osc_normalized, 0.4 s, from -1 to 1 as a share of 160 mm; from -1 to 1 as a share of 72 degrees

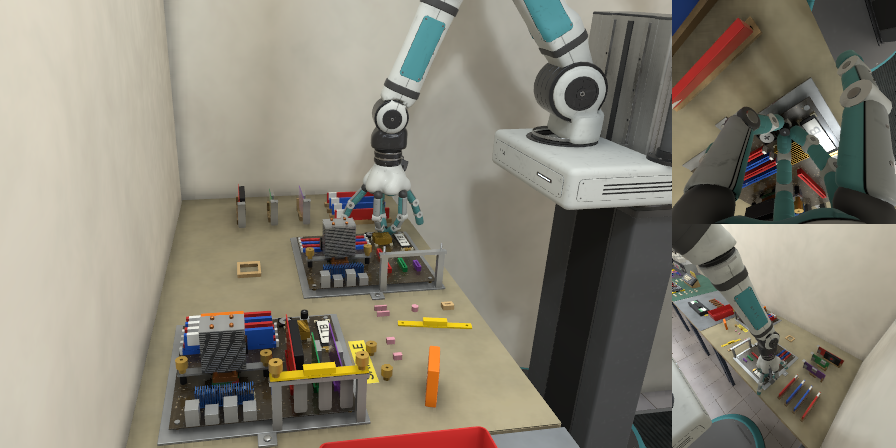R 427 -55 830, 0 0 -100, 2 100 0, 11, tips 0 -14 145, 90 -29 145, 9 12 146, -7 10 145, -90 -30 144. Base. Camera 760 1122 1332, -17 -91 -38, -98 18 1

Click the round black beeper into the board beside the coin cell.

[0.000, 0.002, 0.097, 0.000, 0.000, 0.000, 0.84, 0.000, 0.000, 0.000, 0.000, 0.000, 0.000, 0.000, 0.000, 0.000, -0.001, 0.009, 0.004, 0.000, 0.000, 0.000, 0.000, 0.000, 0.000]
